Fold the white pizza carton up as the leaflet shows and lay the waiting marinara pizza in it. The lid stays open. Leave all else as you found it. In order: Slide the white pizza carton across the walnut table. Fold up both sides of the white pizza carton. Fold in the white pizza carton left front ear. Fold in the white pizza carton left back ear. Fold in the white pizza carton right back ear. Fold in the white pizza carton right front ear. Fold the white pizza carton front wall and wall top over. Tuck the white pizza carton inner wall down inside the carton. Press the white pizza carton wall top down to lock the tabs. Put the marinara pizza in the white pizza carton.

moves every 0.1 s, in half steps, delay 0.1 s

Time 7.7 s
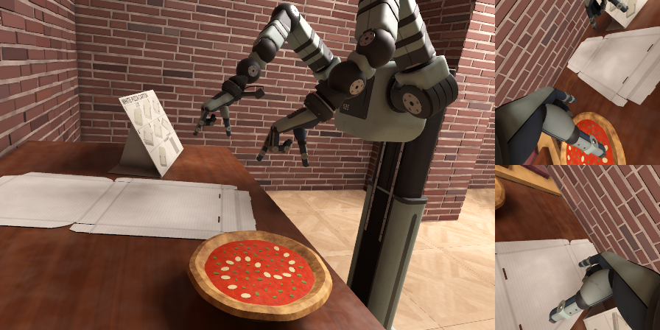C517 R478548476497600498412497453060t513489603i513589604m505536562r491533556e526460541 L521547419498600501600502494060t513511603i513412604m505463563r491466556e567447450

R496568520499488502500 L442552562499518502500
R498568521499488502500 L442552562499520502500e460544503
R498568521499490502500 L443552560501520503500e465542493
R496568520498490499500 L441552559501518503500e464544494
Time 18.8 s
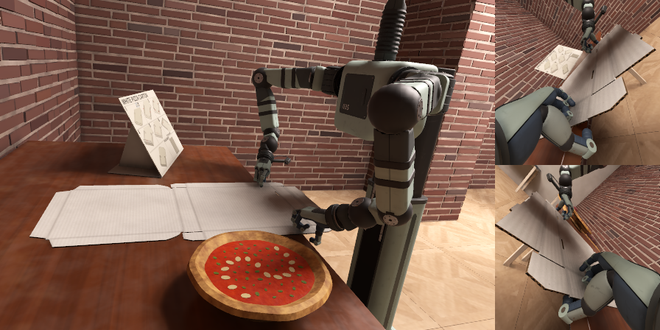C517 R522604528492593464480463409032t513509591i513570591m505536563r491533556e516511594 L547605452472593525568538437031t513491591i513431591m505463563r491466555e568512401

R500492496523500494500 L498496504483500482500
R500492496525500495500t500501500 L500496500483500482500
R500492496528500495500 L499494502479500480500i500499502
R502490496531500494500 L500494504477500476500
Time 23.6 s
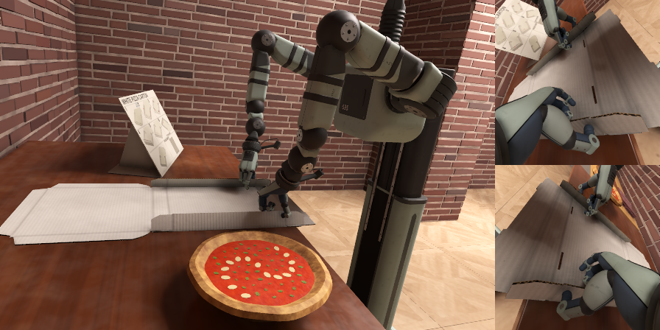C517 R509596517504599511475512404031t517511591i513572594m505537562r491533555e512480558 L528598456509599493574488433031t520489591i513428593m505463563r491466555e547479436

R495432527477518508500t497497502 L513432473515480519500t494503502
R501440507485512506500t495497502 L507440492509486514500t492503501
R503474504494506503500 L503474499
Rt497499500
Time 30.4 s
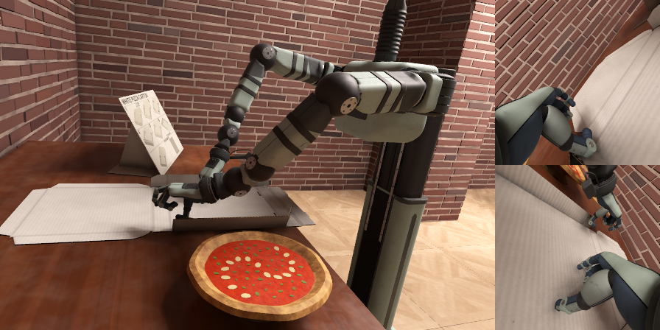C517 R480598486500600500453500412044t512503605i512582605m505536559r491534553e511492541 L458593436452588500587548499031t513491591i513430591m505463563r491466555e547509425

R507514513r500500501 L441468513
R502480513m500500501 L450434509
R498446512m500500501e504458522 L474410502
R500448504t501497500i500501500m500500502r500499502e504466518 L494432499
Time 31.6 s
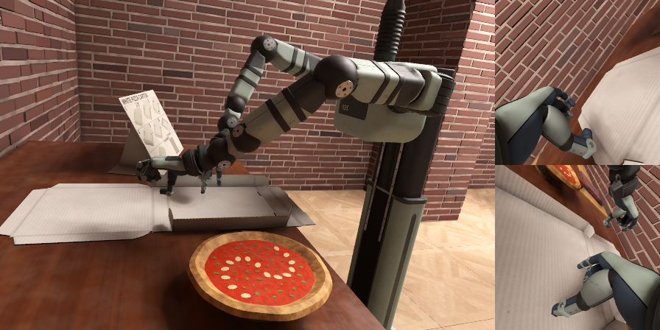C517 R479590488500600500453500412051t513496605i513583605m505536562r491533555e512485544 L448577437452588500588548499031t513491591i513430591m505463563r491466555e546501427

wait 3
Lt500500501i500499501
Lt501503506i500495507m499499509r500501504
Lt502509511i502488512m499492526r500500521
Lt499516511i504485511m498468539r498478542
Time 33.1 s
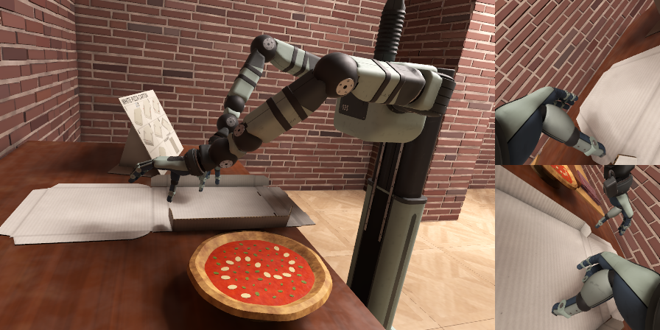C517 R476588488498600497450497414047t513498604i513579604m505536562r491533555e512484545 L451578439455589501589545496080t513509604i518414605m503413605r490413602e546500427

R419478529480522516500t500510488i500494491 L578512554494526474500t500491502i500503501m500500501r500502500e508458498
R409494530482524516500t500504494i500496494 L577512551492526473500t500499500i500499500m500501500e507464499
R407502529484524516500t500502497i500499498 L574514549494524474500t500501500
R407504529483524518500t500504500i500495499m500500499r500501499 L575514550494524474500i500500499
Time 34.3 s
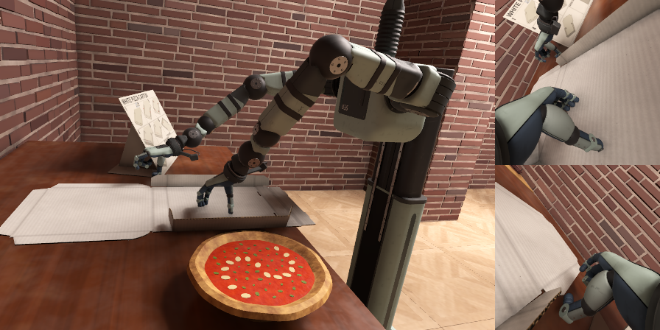C517 R423592503460588473427452451031t512509591i513569591m505536562r491533555e509517554 L488599466500600499588500452074t513504605i518417605m504417605r490416602e544491435

R506500447
R511480438 Lm500497501
R520480450
R531484467t501500500 Lm500496502
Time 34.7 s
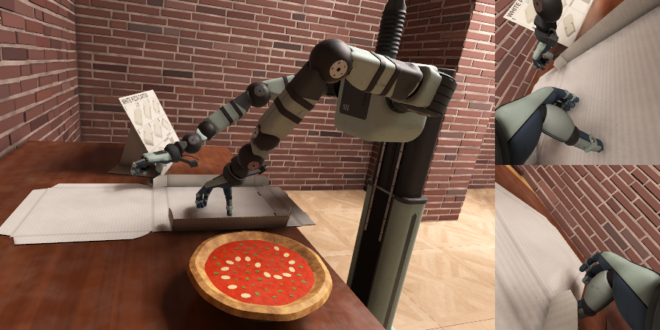C517 R425592493460588473427452451031t512509591i513569591m505536562r491533556e511523548 L487599467499600500588501452074t512505604i518417605m504419604r490416602e544493435

R543488487
R548492503 Lm499495502
R544498515
R538504523t501499500e494482528 Lm499494501
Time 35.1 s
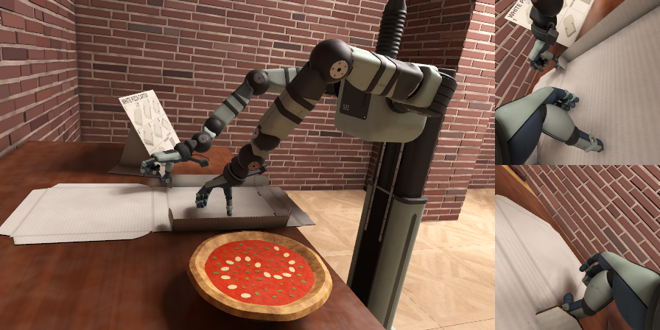C517 R434590491460588473427452451030t513510591i513569591m505536562r491533556e509513549 L487599467498600500588502452074t513505605i518417605m504419605r490416602e544493435

R528508529
R516508525 Lm499494501
R508506515t500499500 Lm499493501
R489496494
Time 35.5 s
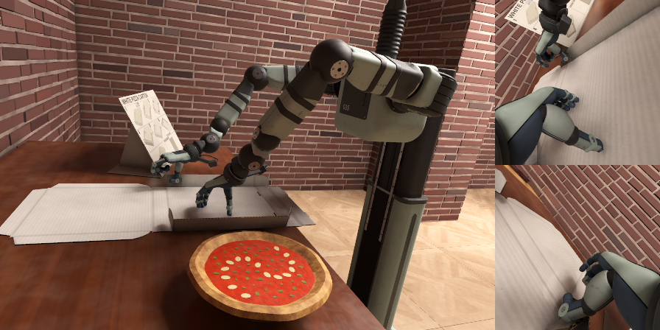C517 R439592496460588473427452451031t514509591i513569591m505536562r491533556e508509554 L487599467498600500588502452074t512505605i518417605m503419605r490416602e544493435

R463480464
R462458461t499499500 Lm499492501
R486434483500498500500t499500500
R523440512500494500500
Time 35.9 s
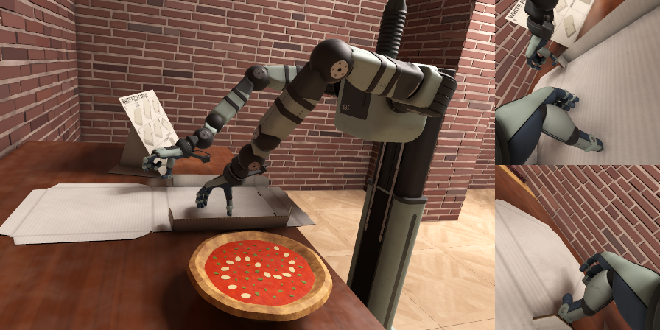C517 R433585490460588473427452451032t513508591i513569591m505536562r491533556e508509550 L487599466498600500588502452074t513505605i518417605m503419605r490416602e544493434

R561474535501490498500 L505518498m499491500
R582498542501486498500
R586506542501484498500 Lm499491500
R586508542501484498500e503480545 Lm499490500
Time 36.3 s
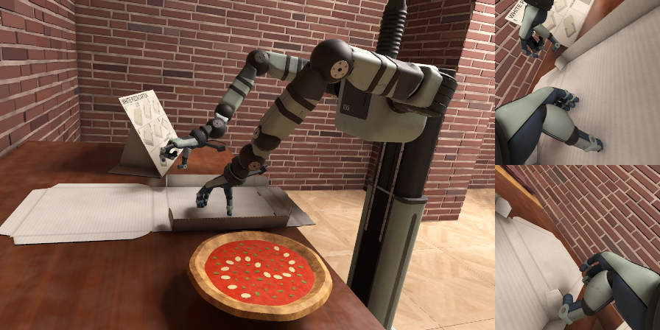C517 R447580498463588470432453445031t513509591i513569591m505536562r491533556e508496558 L487599467498600500588502452074t512504605i518417605m503418605r490416602e544493435

R586506542501484498500e505482546
R586506542501484498500e505486537
R586508542501486498500e505492537 Lm500489500
R586508542501486498500e505498541
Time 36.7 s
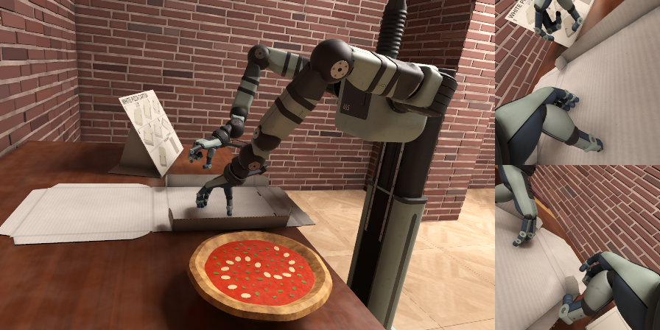C517 R467581507467589468438454436031t513509591i513569591m505536562r491533556e509491568 L487599467498600500588502452074t512504605i518417605m503418605r490416602e544493435

R586506542502484496500e507502542 Lt501500499
R586506542502484496500 Lm499489499
R587506540501486498500 Lm499489499
R587506540501486498500 Lt501500500
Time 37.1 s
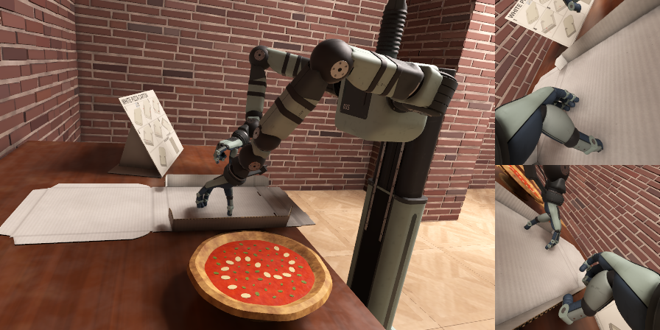C517 R487582517472590466445456429031t513509591i513569591m505536562r491533556e511491577 L487599466498600500588502452075t512505604i518417605m503416605r490416602e544493435

R586506542501484498500
R586506542501484498500 Lt501499501
R587506540501484498500 Lm500497501
R574518531501488498500 Lm500498501
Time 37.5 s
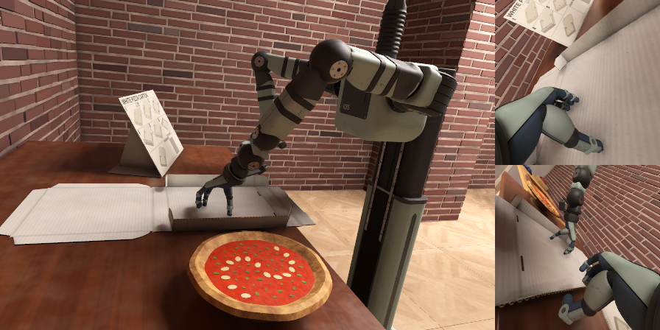C517 R506584526477590464453457423031t513509591i513569591m505536562r491533556e513495587 L487600467499600500588501452078t512505604i518417605m503412604r490416602e544493435

R550536516501492498500 Lm500499501
R527550501 Lm500500501
R511558492500498500500 Lt502498500m501501501
R508538473 L506516497500500496500t502498501m501502502
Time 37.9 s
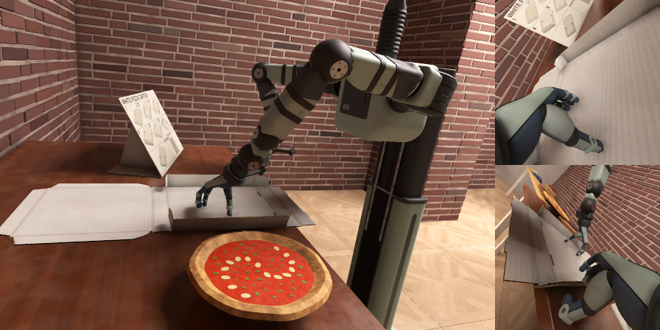C517 R516593529480591463456458420031t513509591i513569591m505536562r491533556e514505592 L487599467498600500588501452078t512506604i518417605m503412605r490416602e544493435

R513500446 Lm501503501
R508478434
R496480444 Lt501497501m500504502
R480486457 Lt501496501
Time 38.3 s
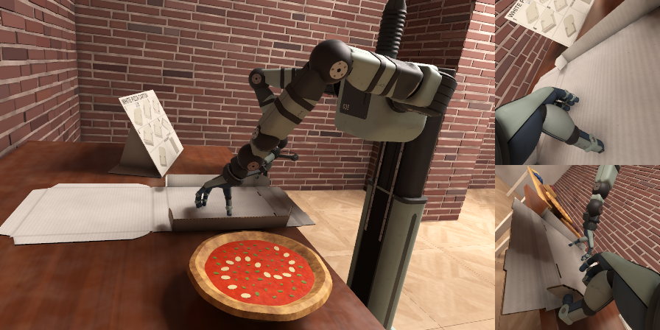C517 R518593518480591463457458420032t512508591i513569591m505536562r491533556e512511586 L487599467498600500588502452078t513506604i518417605m503413605r490416602e544493435

R468490467 Lm500505502
R460494474t500501500 Lt501497501m500502501
R451498481 Lt500494501i500503501
R471496491 Lt500489502i500505502m500504501
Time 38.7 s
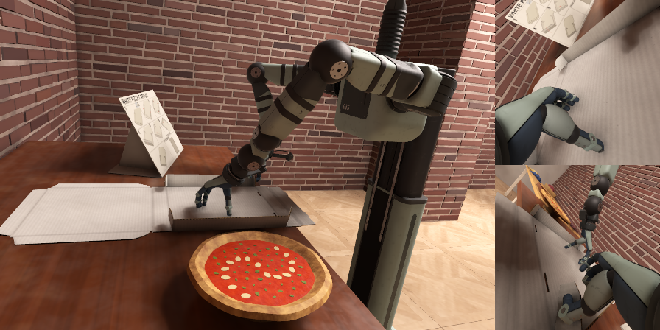C517 R510591511480591463457458420031t513509591i513569591m505536562r491533556e510506579 L487599467498600500588502452078t513505605i518417605m503413605r490416602e544493435

R512488504 Lt500485502i500508502m500505501
R538470505500498500500t500501499 L512496495498504492500t500484502m500506501
R543444496t500501499 L516460488491510486500t500482502i500508501m500507501
R551452477499494502500t500500499 L517438477488516484500t500488500i500506500
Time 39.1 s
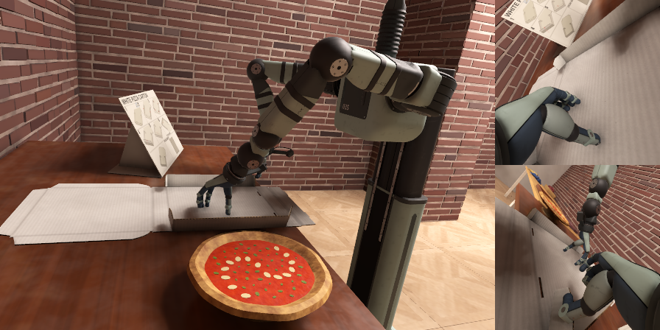C517 R513587511480591463457458420030t513510591i513569591m505536562r491533556e510503580 L488598466502600499587497450060t513494607i518424607m503417606r490416602e544492435

R569488456496490503500t500499500 L522442464488522484500t500513497i500492498m500499499
R579518443495490502500 L527466451488526484500t500517497
R579526438495490502500 L527486442490526485500t500515498
R557520454496492503500 L519498456494518490500
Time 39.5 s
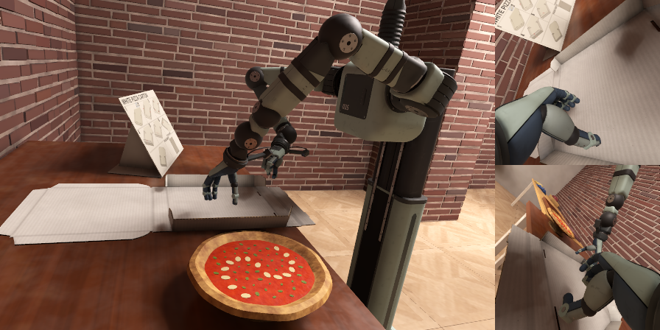C517 R527585501482589459463455419031t513509591i513569591m505536562r491533556e509510576 L493588457512598488576483437070t513501605i518419605m503417605r490416602e547481435

R526508482e503530490 L509500480497508496500
Re501504503 Li500499500
R503500504
R502500501
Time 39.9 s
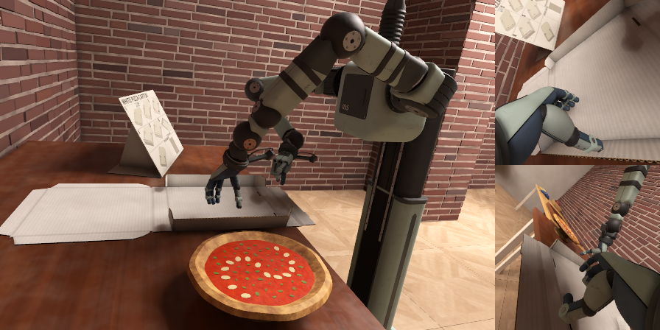C517 R532587497482589458465454418031t513509591i513569591m505536562r491533556e510520573 L495588452515598485571479433075t513505604i518417605m503417605r490416602e548480433

hold
R504500497 L504500497
R520506488e504524500 L508500486498506499500
R536514476500498500500e513550498 L513502473496512495500
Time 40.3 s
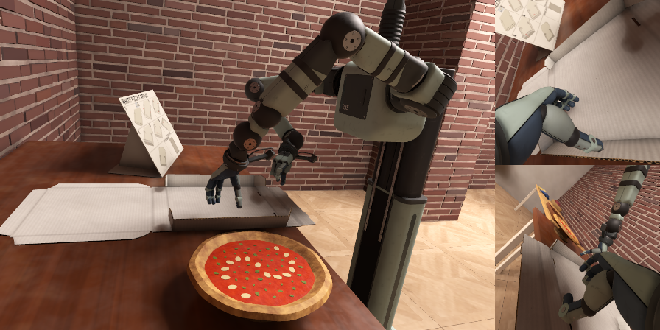C517 R533587496482589458465454418031t513509591i513569591m505536562r491533556e510520572 L495588452515598485571479432075t513505604i518417605m503417605r490416602e548480434

R544520469497496501500e515558490 L515502467494514494500
R546522466497496501500e520562484 L515504467494512494500
R554530459e531578476 L511520476496508495500
R563540455e543590471 L507538488497506496500
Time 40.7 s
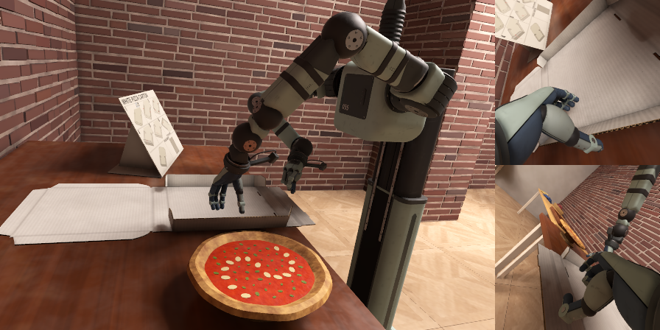C517 R541591490483588457467453418031t513509591i513569591m505536562r491533556e514533571 L498589446517597480563474427075t513505604i518417605m503417605r490416602e548480432

R544528469e534560480 L503546495
R517508489e512520495 L502544501
R504500500 L501526503
hold
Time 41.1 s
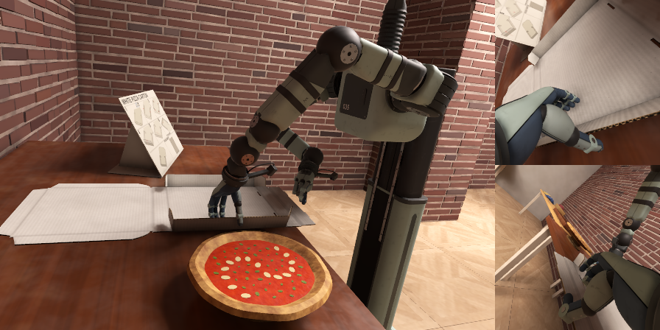C517 R550597484483588457468453418031t513509591i513569591m505536562r491533556e521547567 L498596444516597479561474425073t513505604i518420606m503418605r490416602e546487432

Li500496500
L506520497i500495499
Li499494499m501497501
Li499493498
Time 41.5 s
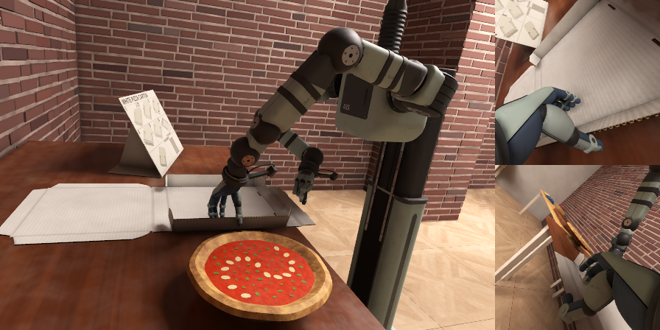C517 R550597484483588457468453418031t513509591i513569591m505536562r491533556e521547567 L498597445515597481561475425072t513505604i518421606m503418605r490416602e546488431

R498500499 Li499492498
R496500498 Li499491498m500497501
R496500498 L508520498
Li498490498m500496501
Li498489497
